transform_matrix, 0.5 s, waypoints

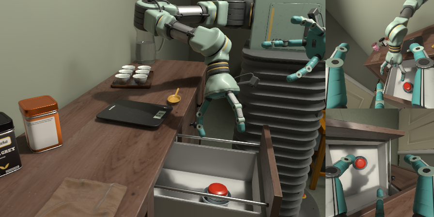R 530 -153 866, 41 29 -86, 85 -46 25, 123, tips 0 -69 147, 60 35 147, -60 35 147. L 428 -39 1074, 52 -85 -7, -85 -52 -6, 142, tips 0 82 147, 71 -41 147, -71 -41 147. Camera 1231 -101 1211, -87 -30 -39, -32 95 0
right matrix: 0.326 0.851 0.412 0.530 0.840 -0.461 0.287 -0.153 0.434 0.252 -0.865 0.866; gripper: 0.123; thumb: 0.000 -0.069 0.147; index: 0.060 0.035 0.147; middle: -0.060 0.035 0.147
left matrix: -0.016 -0.853 0.522 0.428 -0.094 -0.519 -0.850 -0.039 0.995 -0.063 -0.072 1.074; gripper: 0.142; thumb: 0.000 0.082 0.147; index: 0.071 -0.041 0.147; middle: -0.071 -0.041 0.147

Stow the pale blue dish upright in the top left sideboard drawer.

done
